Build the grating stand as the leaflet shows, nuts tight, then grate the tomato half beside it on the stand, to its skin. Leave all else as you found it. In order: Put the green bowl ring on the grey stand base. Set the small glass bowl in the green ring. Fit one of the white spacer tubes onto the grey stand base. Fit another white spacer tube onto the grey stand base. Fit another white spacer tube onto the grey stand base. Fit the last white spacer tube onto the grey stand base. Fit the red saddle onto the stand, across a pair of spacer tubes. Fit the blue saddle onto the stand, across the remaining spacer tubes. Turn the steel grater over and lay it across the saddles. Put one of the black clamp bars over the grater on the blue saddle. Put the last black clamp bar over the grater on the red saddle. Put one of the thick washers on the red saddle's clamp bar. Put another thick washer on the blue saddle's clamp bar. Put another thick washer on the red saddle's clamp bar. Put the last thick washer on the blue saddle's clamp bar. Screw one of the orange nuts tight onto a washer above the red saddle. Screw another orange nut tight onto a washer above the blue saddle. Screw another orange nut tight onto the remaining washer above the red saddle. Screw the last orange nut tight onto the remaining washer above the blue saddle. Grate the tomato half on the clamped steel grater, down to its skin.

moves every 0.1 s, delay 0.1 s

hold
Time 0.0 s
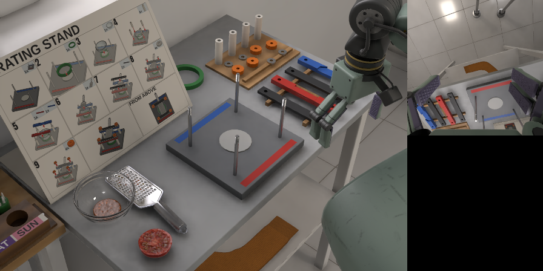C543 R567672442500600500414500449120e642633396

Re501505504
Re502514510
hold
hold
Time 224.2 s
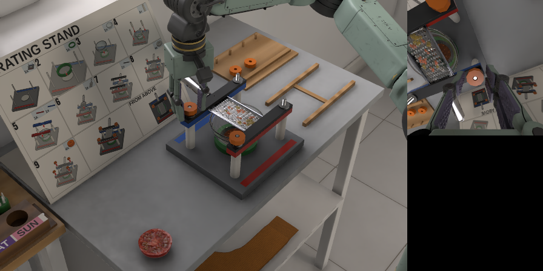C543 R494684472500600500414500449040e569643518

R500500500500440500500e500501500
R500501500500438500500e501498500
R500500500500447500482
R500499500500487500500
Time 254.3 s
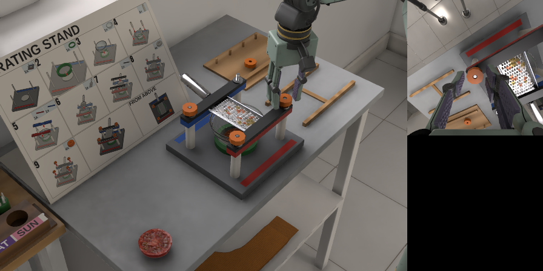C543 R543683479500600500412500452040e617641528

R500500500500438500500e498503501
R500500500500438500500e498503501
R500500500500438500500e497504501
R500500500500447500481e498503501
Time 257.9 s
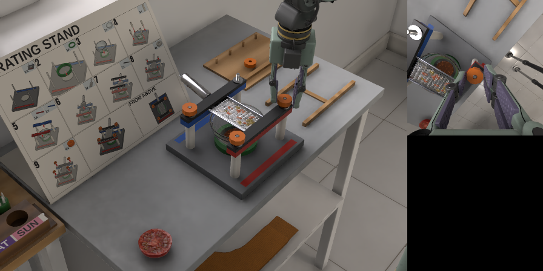C543 R543683479500600499599500512040e618640527

R500500500501439500500e496505502
R500500500500439500500e499500500
R500500500500440500500e499503501
R500500500500440500500e499501500
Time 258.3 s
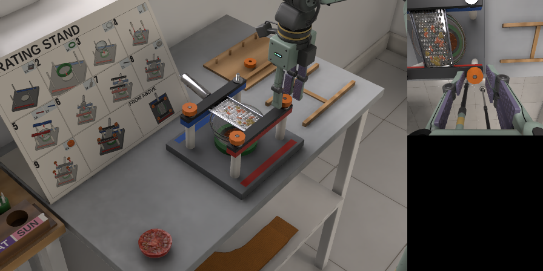C543 R543683479500600500554500584040e617642528

R500500500500438500500e501496498
R500500500500439500500e500498499
R500500500500439500500e498503501
R500500500500440500500e499502501
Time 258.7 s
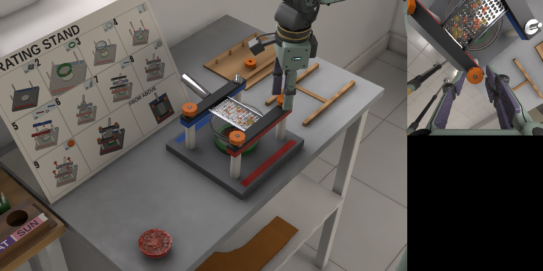C543 R543683479500600500470500595040e617642528

R500500500500438500500e502496499
R500500500500439500500e501499500
R500500500500438500500e498503501
R500501500500438500500e499501500
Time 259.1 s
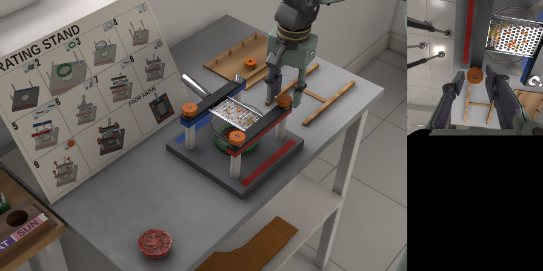C543 R543683479500600500412500547040e617641528

R500500500500440500500e502495498
R500500500500439500500e500500500
R500500500500439500500e498503501
R500500500500439500500e499501500
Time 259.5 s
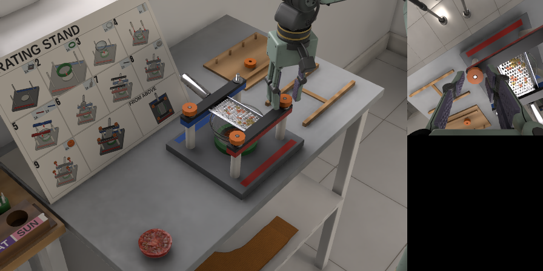C543 R543683479500600500413500451040e617642528

R500500500500439500500e502497499
R500500500500438500500e500500500
R500500500500439500500e498503501
R500500500500447500481e495509503
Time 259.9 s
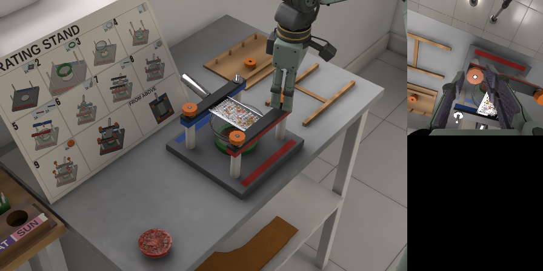C543 R543683479500600500483500401040e617642528

R500500500500488500500
R500500500500533500500
R500500500500557500500
R500500500500561500500e512474489
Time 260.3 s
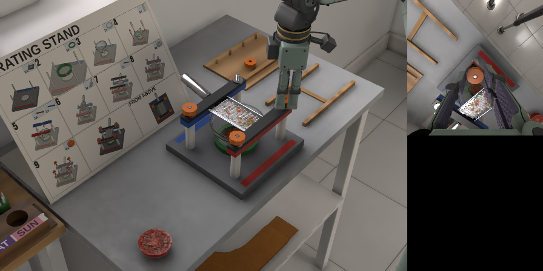C543 R543683479500600500492500400030e617640528

R500500500500561500500e508482492
R500500500500562500500e503493496
R500500500500561500500e500501500
R500500500500562500500e499501500
